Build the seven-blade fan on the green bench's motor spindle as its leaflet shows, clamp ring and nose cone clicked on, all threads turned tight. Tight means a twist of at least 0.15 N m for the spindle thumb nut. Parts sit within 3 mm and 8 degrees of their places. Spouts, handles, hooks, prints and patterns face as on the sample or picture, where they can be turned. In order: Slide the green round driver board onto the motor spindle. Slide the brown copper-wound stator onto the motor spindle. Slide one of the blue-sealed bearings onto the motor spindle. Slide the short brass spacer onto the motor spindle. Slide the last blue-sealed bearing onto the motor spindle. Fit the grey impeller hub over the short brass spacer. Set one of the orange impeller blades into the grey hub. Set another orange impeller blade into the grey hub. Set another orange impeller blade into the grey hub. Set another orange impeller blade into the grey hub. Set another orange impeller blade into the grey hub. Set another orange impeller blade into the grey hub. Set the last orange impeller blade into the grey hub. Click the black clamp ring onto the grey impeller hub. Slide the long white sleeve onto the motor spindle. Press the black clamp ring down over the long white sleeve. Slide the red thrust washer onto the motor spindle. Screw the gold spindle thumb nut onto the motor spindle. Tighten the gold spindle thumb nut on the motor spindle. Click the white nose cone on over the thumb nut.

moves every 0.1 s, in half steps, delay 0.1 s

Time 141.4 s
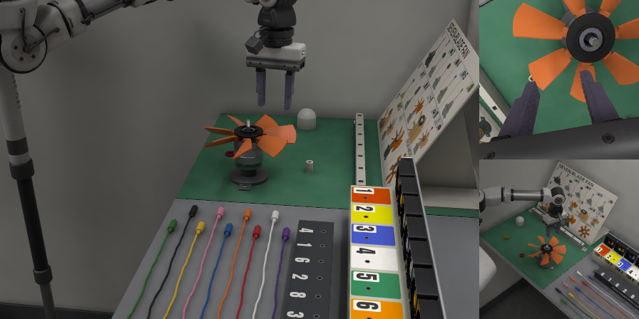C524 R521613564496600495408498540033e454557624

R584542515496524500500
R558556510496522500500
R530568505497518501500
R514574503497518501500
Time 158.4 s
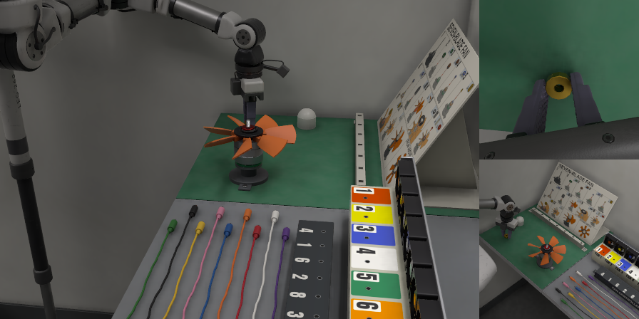C524 R502646625499600499522500403026e421564654

R500444427500472500500
R498442416500466500500
R498442409500464500500
R498442409500462500500
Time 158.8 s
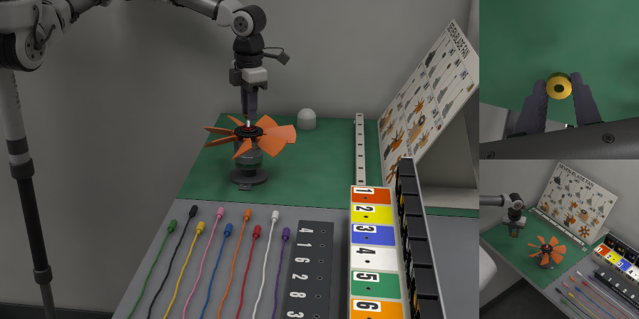C524 R502635609499600500544500410026e425556650

R498442409499462502500e529464470
R497442409497462501500e532484474
R497442409500464500500e533496476
R498442409500464500500e537494471
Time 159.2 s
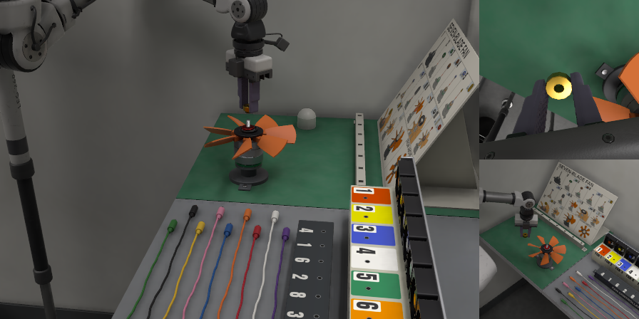C524 R502623590499600500565500424026e431551645

R498442409500462500500e540496468
R498442409500462500500e540490464
R498446409500462500500e543496461
R499454414500464500500e546500458
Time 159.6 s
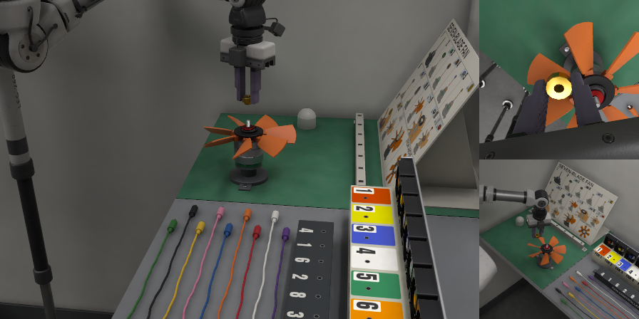C524 R501611572499600500583501444026e440549637

R498488426499470502500
R497520445500478500500
R499534470498486499500
R499530487
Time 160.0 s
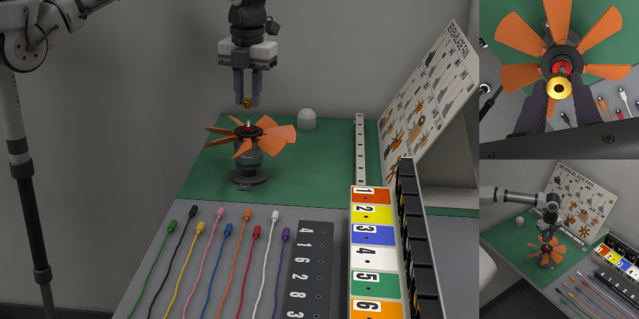C524 R501613561499600500591501459026e446551631

R501518498
hold
hold
hold
R500506500
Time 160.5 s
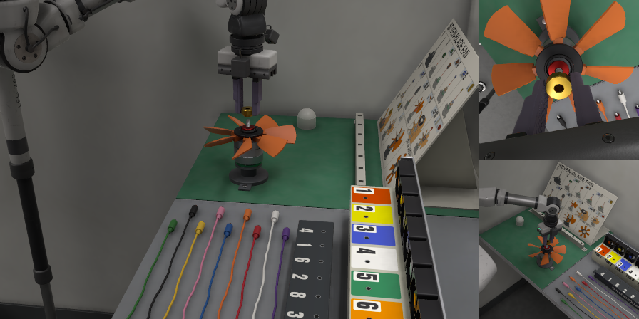C524 R501615560499600499591500459026e446552632

R502512501502500501500
R502516501
R500516500
R498518499
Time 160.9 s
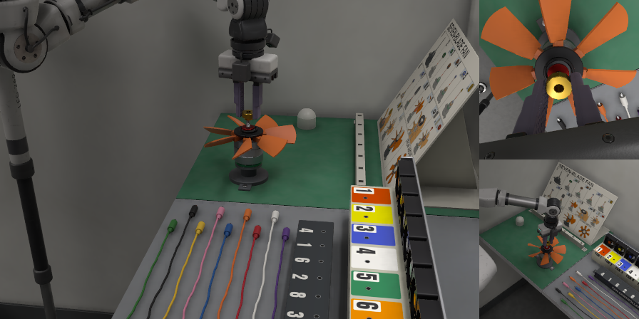C524 R501618560499600500591501459026e447553631

R500518500
R500512500
hold
hold
R500506500500544500500
